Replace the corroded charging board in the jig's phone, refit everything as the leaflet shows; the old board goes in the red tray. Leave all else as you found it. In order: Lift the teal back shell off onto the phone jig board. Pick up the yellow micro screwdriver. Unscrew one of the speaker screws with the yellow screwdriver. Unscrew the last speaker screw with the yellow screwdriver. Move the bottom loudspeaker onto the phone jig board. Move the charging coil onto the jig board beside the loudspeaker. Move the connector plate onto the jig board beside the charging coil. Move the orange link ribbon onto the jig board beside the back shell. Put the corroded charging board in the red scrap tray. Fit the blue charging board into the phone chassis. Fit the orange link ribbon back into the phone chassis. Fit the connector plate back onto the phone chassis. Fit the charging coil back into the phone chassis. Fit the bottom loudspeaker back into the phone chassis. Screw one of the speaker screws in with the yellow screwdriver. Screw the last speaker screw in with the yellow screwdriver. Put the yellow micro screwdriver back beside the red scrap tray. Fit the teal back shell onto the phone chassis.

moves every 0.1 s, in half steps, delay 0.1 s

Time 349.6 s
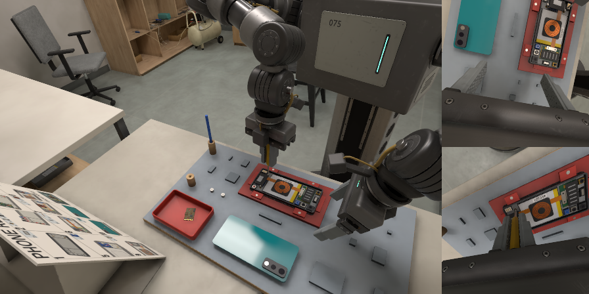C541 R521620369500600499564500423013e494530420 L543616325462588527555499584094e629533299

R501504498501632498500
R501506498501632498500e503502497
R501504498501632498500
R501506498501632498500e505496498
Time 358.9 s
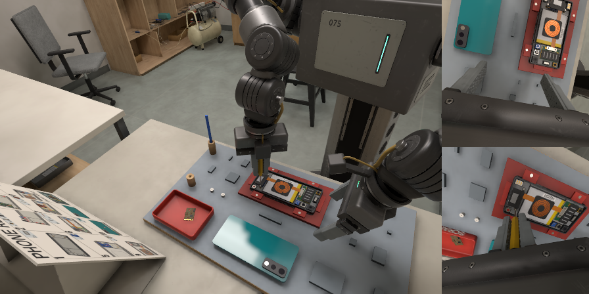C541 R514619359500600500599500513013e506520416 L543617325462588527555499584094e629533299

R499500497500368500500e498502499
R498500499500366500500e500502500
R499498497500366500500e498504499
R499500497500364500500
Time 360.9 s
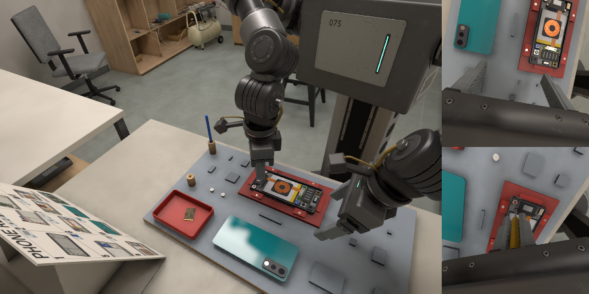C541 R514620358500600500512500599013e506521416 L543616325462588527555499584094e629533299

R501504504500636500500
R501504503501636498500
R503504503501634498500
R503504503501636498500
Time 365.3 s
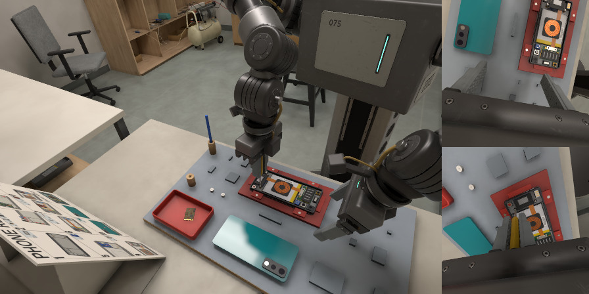C541 R514619359500600500561500579013e505520417 L543617325462588527555498584094e629533299

R501500498500366500500e503500497
R501500498500372500500
R501500498500414500500
hold
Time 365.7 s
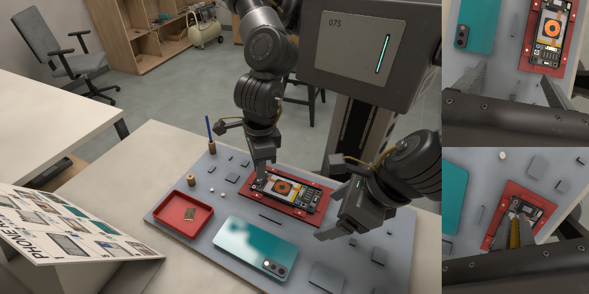C541 R514619358500600500480500598013e506520416 L543617325462588527555498584094e629533299

R500500500500492500500
hold
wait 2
R502502501
R502504501
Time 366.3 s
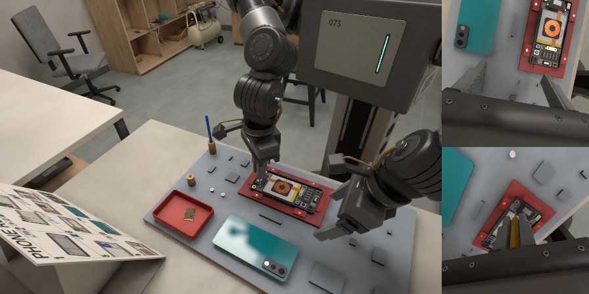C541 R513619358500600500472500596013e507519416 L543617325462588527555499584094e629533299

R500508500500498500500
R500508500500506500500
R499506502500548500500
R499504502500596500500
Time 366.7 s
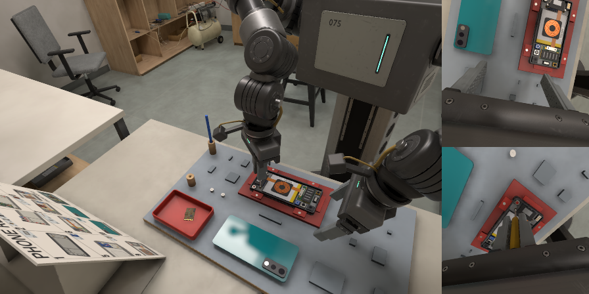C541 R514620358500600500473500596013e507520415 L543616325462588527555499584094e629533299

R499504504500626500500
R501504504501636498500
R501504504501634498500
R501504503501636498500
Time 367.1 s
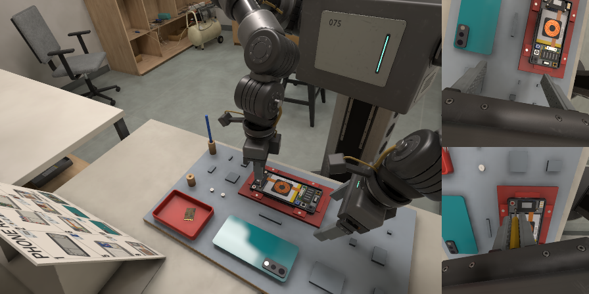C541 R514620359500600500543501591013e503524416 L543617325462588527555499584094e629533299

R501504503500636500500
R503504503502636501500
R504504501503636499500
R504504501501636498500e494514498
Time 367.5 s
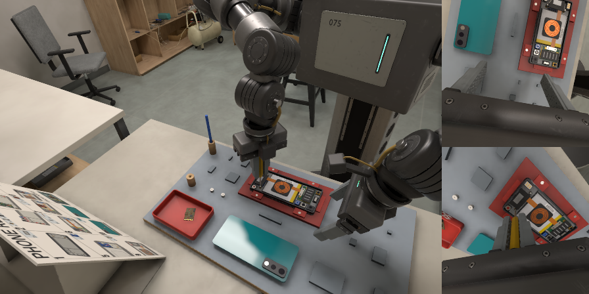C541 R514620359500600499597501524013e498530416 L543616325462588527555499584094e629533299

R502504501501636498500
R502504501500636500500e501502498
R503504499503636499500e504504495
R503504499503636499500e505498498
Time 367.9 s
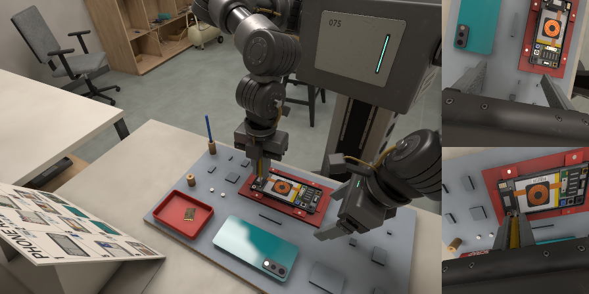C541 R514620359500600499580500440013e497533416 L543616325462588527555499584094e629533299

R503504499501634498500e503500497
R503504499501634498500e501502498
R501504498501634498500e501504498
R501504498501636498500e501504496
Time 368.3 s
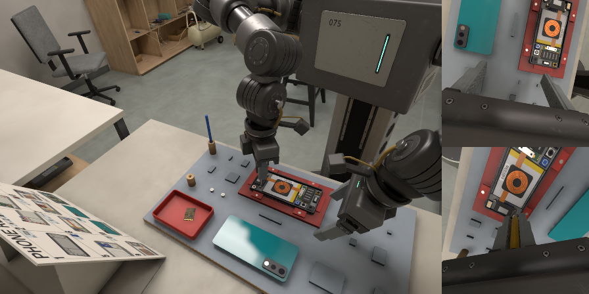C541 R515620358500600499504499400013e498532415 L543616325462588527555499584094e629533299

R500504500501638498500e499506497
R500504500501638498500e499506497
R498504499501636498500e501502498
R498504499501634498500e501502498
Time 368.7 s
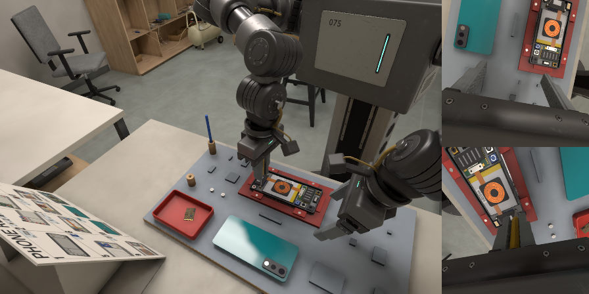C541 R514620358500600499424499435013e498533415 L543617325462588527555499584094e629533299

R498504499501636498500e501502498
R497502501501628498500e498506499
R499498502501586498500
R500492500501532498500
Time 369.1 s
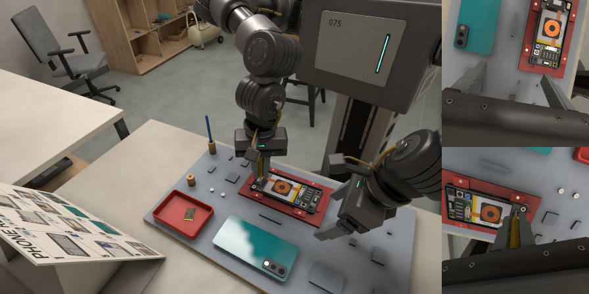C541 R514620358500600500401500516013e498533415 L543617325462588527555499584094e629533299

R501492498500460500500
R502494501500406500500
R504498501500374500500
R502498501499368502500
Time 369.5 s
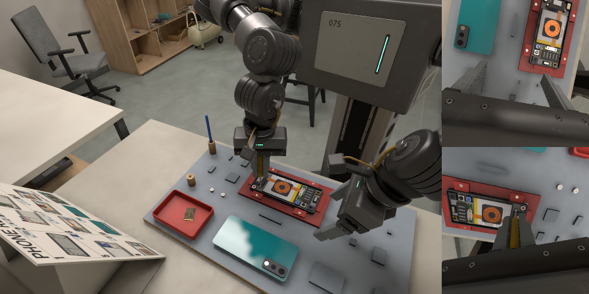C541 R514619358500600500400500504013e499531415 L543616325462588527555499584094e629533299

R501500503499366502500
R503500503500368500500
R503500503500366500500e520466503
R501498503498366499500
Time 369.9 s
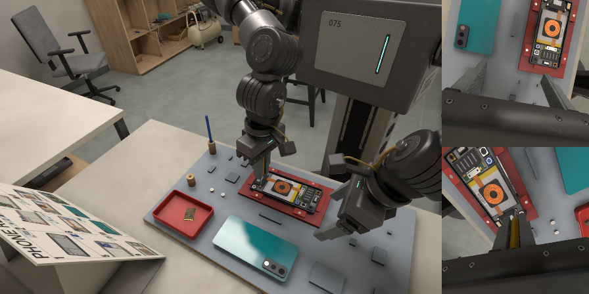C541 R515619358500600500433500426013e502527416 L543616325462588527555498584094e629533299

R501498504498366499500
R499500504500366500500
R499500504500366500500e506492502
R499500502500366500500e499500502
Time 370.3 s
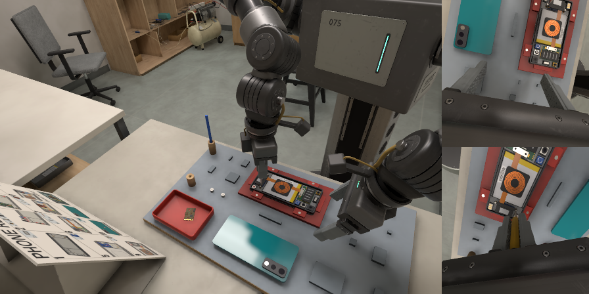C541 R515619359500600500516500401013e506521416 L543617325462588527555498584094e629533299

R497500501498366499500e495502502
R497500501498364499500e497500501
R497498501498366499500e497500501
R497498501500366500500e502498501
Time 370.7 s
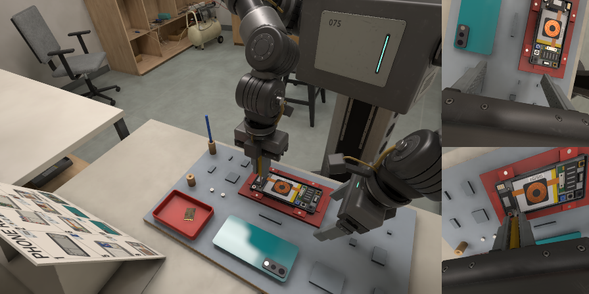C541 R514619359500600500587500450013e506520416 L543616325462588527555498584094e629533299

R496500501499366502500e500500500
R498500499499366502500e498502499
R498500499498366499500
R498500499500366500500e502500501
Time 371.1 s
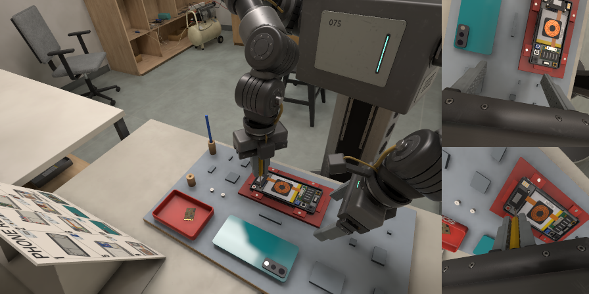C541 R514619359500600500593500536013e506521416 L543616325462588527555499584094e629533299

R498500499500366500500e502500501
R499498497500366500500e498504499
R499498497500366500500e499504497
R501500498500374500500
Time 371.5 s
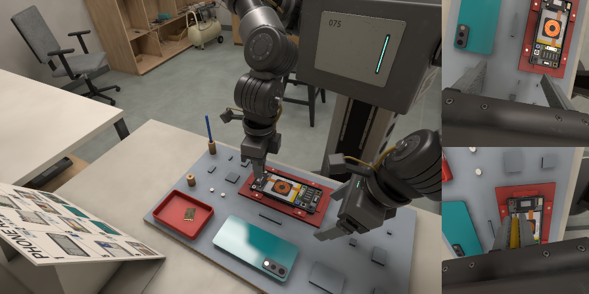C541 R513619359500600500531500595013e506520416 L543616325462588527555499584094e629533299

R500500500500416500500
R500500500500462500500
hold
hold
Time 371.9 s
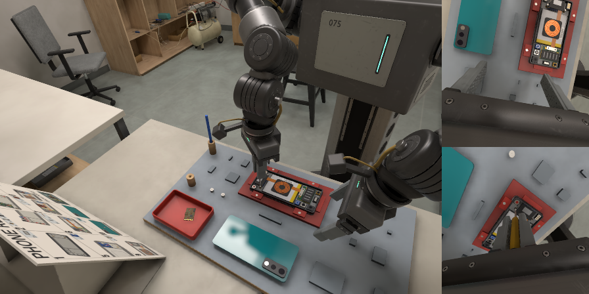C541 R513619358500600500472500596013e507520416 L543617325462588527555498584094e629533299

hold
R500502500
R500506500
R500508500500498500500
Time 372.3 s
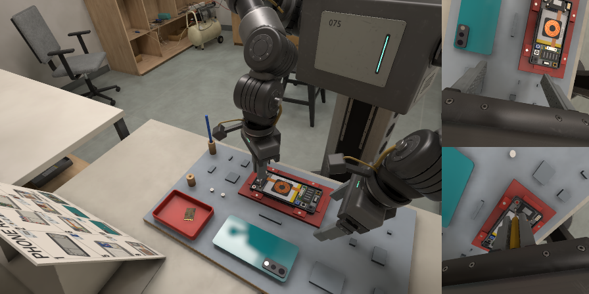C541 R513619358500600500472500596013e507520416 L543616325462588527555499584094e629533299

R500508500500506500500
R499504502500548500500
R499504502500596500500
R499504502500626500500
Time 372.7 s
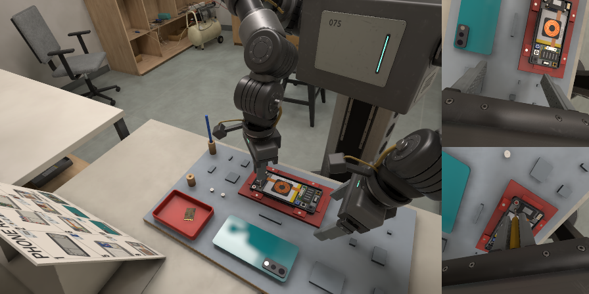C541 R513620358500600500490500599013e506521416 L543616325462588527555499584094e629533299

R501504503500634500500
R501504503500636500500
R501504503500636500500
R501504503501636498500
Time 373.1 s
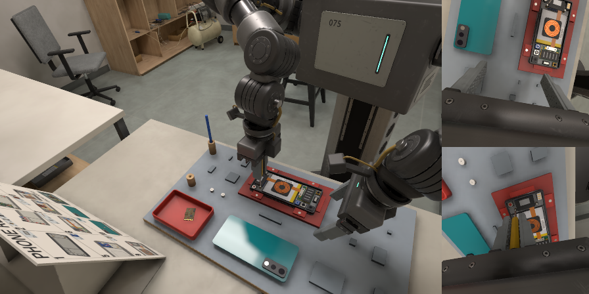C541 R514620359500600500570501572013e501526416 L543616325462588527555499584094e629533299

R501504503501636498500
R504504501501636498500e488524498
R504504501500636500500e495514496
R504504501502634501500e501504496
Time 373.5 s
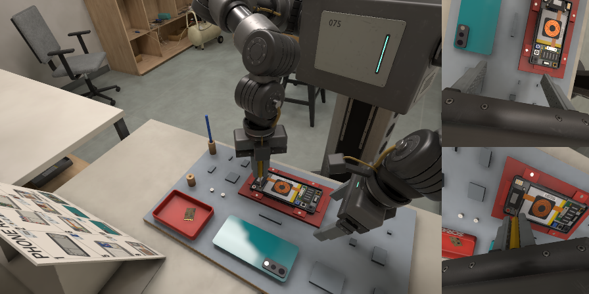C541 R514620359500600499600500491013e498532416 L543617325462588527555499584094e629533299

R504504501501636498500e499506497
R503504499501636498500e501504498
R503504499501636498500e501506498
R503504499501636498500e501504496
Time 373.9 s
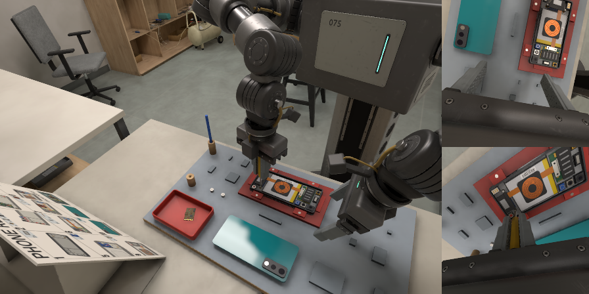C541 R514620359500600499556500417013e498532416 L543617325462588527555499584094e629533299

R501504498501636498500e503500497
R501504498501636498500e501504496
R501504498501636498500e501504496
R501504498501636498500e498506499
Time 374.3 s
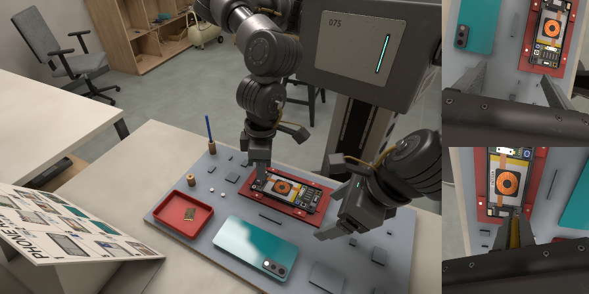C541 R514620358500600500470499404013e498532415 L543616325462588527555499584094e629533299

R499504497501636498500e501504498
R498504499501636498500e501504498
R498504499501636498500e498504499
R498504499501634498500e498504499
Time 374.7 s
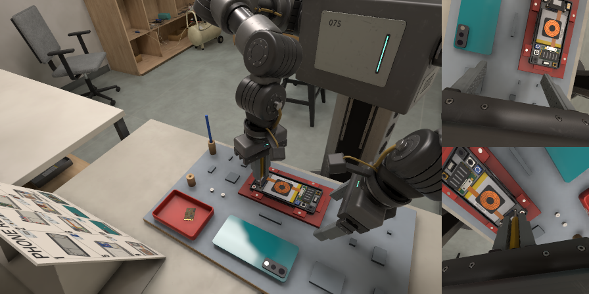C541 R514620358500600500407500463013e498533415 L543616325462588527555499584094e629533299

R498504499501628498500
R500498500500586500500
R500492500500532500500
R500492500500460500500e508480503
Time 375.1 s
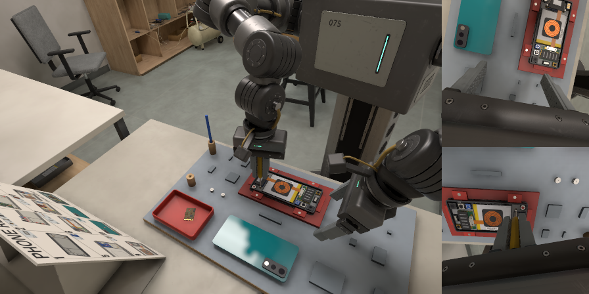C541 R514620358500600500405500531013e498534415 L543617325462588527555499584094e629533299

R502494501500406500500e514470503
R504498501500374500500
R504500501500366500500
R502500501500366500500
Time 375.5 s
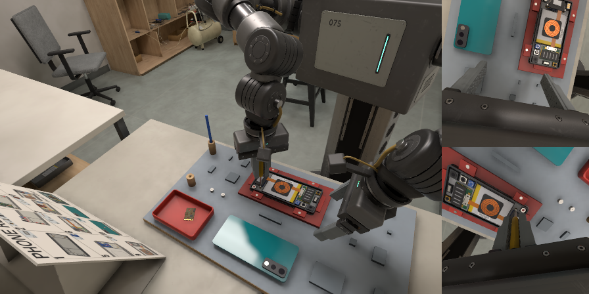C541 R514619358500600500404500471013e500530415 L543616325462588527555499584094e629533299

R501500503498368499500
R503498503498368499500
R501498504498366499500
R501498504500366500500e525468500
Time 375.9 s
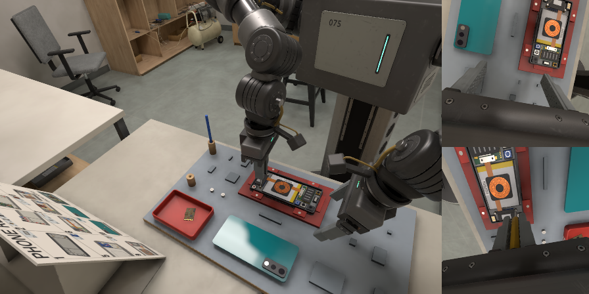C541 R515619358500600500461500408013e502525416 L543617325462588527555498584094e629533299

R499500504499366502500e521474501
R499500502499366502500e515484501
R499500502498366499500e501496503
R499500504500364500500e497500501
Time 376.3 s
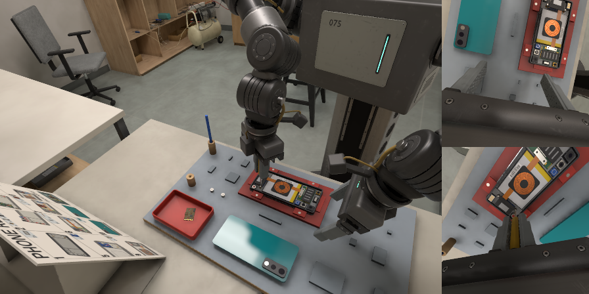C541 R515619359500600500547500412013e506521416 L543617325462588527555499584094e629533299

R497500503500364500500e497498501
R497500501500368500500e500498500
R497500501500366500500e499500502
R498498499498366499500e497500501
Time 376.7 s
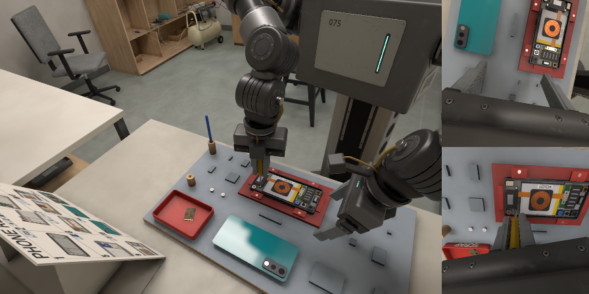C541 R514619359500600500598500481013e506520416 L543616325462588527555498584094e629533299

R496498499498364499500e497502501
R496498499500366500500e500500500
R498500499500368500500e498504499
R498500499500366500500e503500499
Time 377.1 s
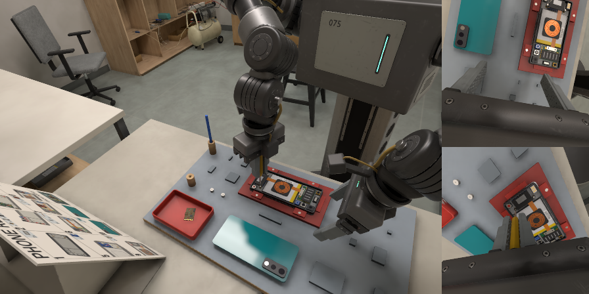C541 R514619359500600500576500565013e506521416 L543617325462588527555498584094e629533299

R499500497500366500500e498502499
R499500497500364500500
R501500498500372500500
R500500500500414500500
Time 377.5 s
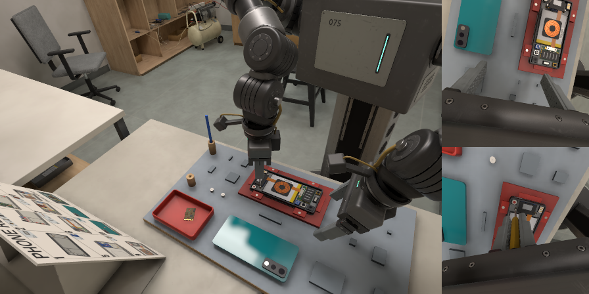C541 R513619358500600500498500600013e506520416 L543616325462588527555498584094e629533299

hold
hold
hold
R500500500500500500500
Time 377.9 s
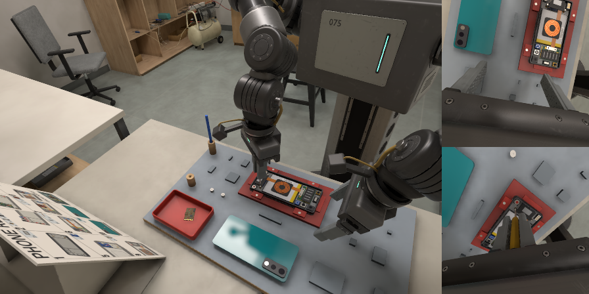C541 R513619358500600500471500596013e508519416 L543617325462588527555498584094e629533299

hold
R502502501
R500504500
R500508500500498500500
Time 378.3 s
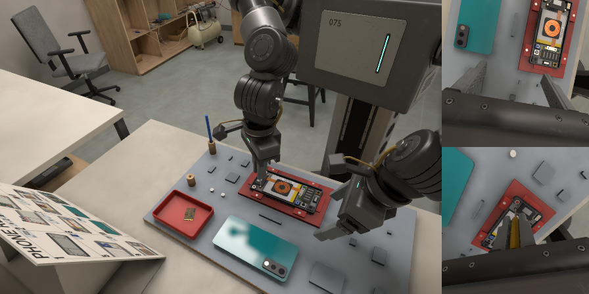C541 R514619358500600500471500596013e509519416 L543616325462588527555499584094e629533299

R500508500
R499508502498526499500
R499506502500574500500
R499506502500614500500
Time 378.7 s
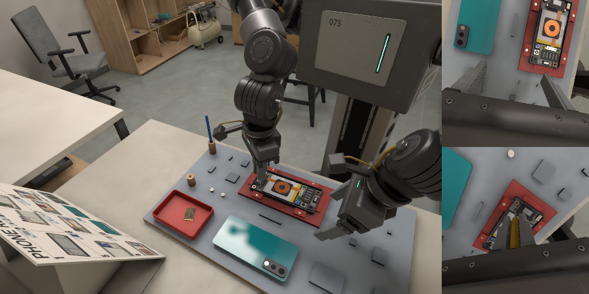C541 R513620358500600500481500598013e508519415 L543616325461588527555499584094e629533299

R501506503500630500500
R501506503500634500500
R501506503501636498500
R501506503501636498500
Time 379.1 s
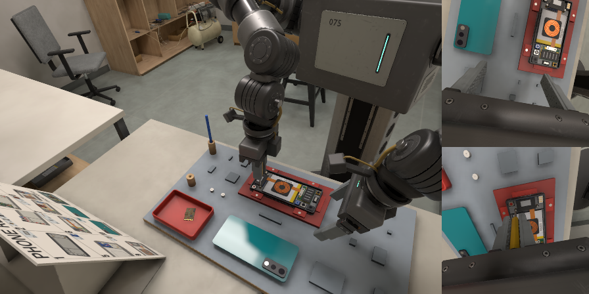C541 R514620359499600500560501580013e503524416 L543616325462588527555499584094e629533299

R503506503501636498500
R504506501500634500500
R504506501501634498500
R504506501501636498500e492520497
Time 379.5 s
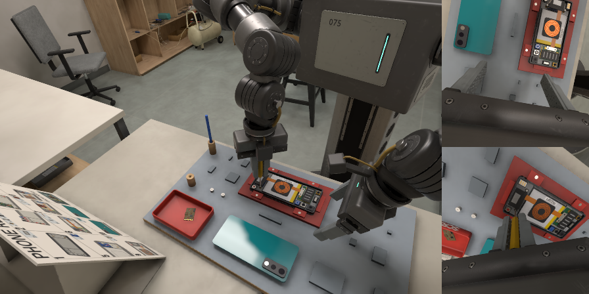C541 R514620359499600499600501503013e498530416 L543616325462588527555499584094e629533299

R503506499501636498500
R503506499503636499500e503504497
R503506499501636498500e506498496
R503506499501634498500e503498497
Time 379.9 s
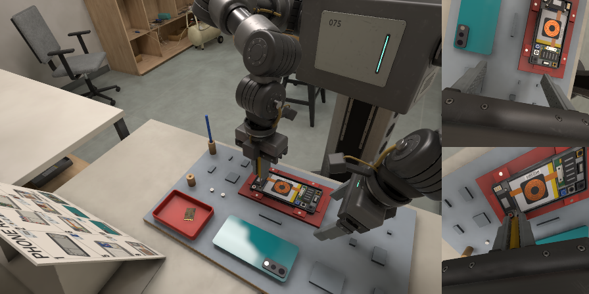C541 R514620359500600500565500424013e497534416 L543616325462588527555499584094e629533299

R503506499500636500500e503502497
R501506498501636498500e499508497
R501506498501636498500e501506496
R501506498501634498500e501504496
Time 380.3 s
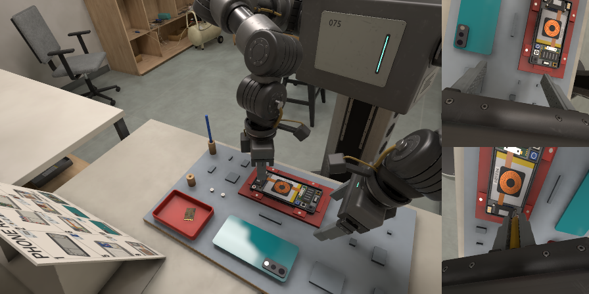C541 R514620358500600499482499402013e498533415 L543616325462588527555499584094e629533299

R501506498501636498500e501504496
R499506497501636498500e501502498 L488502498
R498506499501636498500e499506497 L466506495
R498506499501636498500e498506499 L436510488
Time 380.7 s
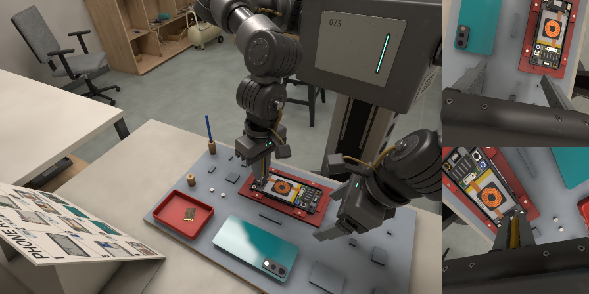C541 R514620358500600500412499452013e498533415 L542617324462588527555499584094e628533299

R496506499501636498500e496510499 L412512484
R496506499501610498500e500502500 L400514482499500502500
R498506499500562500500 L400514482
R500502500 L409514481
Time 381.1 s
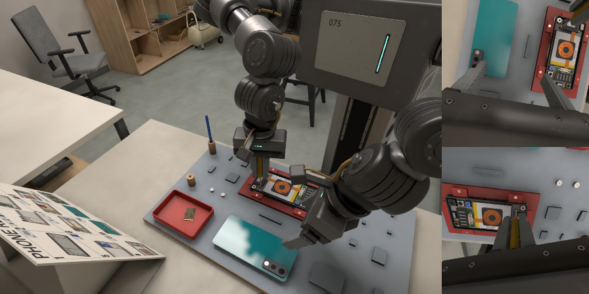C541 R514620358500600500404500529013e498533415 L526619322461588527555499583094e615535301

R500496500 L420510485
R500492500 L436508488497498501500
L454506492
L472502495
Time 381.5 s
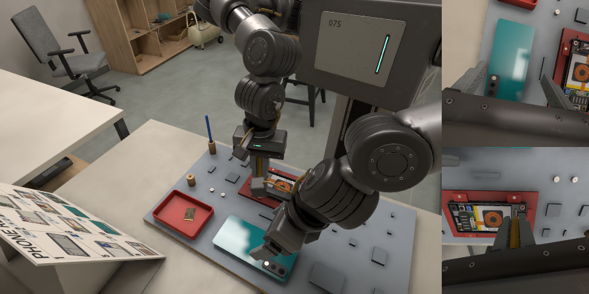C541 R514619358500600500405500532013e499532415 L511621319461588526555499584094e600538306

hold
L496500499
hold
hold
R499476502 L494514504
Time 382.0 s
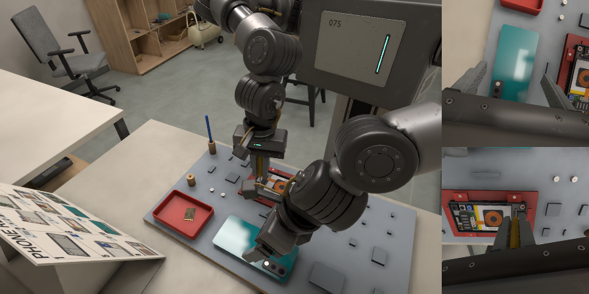C541 R514619358500600500405500532013e499532415 L509621318461588526554500584094e597539307

R493454502501498498500 L487528508
R466448507501490498500 L483536511
R433462515500480500500 L484532509
R404478522500470500500 L489528507
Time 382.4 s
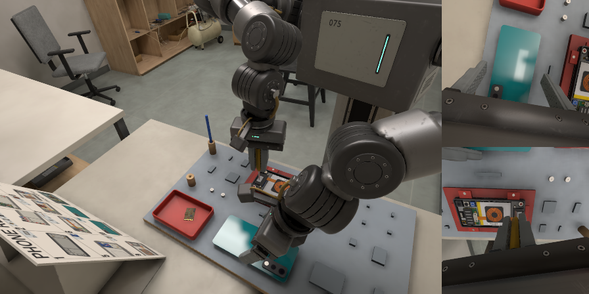C541 R512613358500600500405500530013e499528417 L507625320461588526554500584094e595542307

R390488523500466500500e473484535 L492524504
R385496526500464500500e474488531 L497520501
R386496524499466502500 L500516500
R397496521499468502500 L502512501
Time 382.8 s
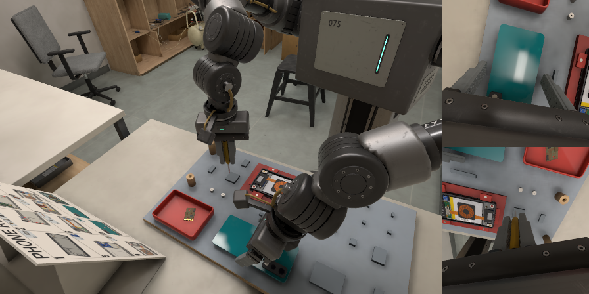C541 R492610363501600500400501509013e494525424 L505630320461588526554500584094e592545308

R409500519499472502500 L500506500500500500476
R427508515500480500500
R443518512500490500500
R459522509
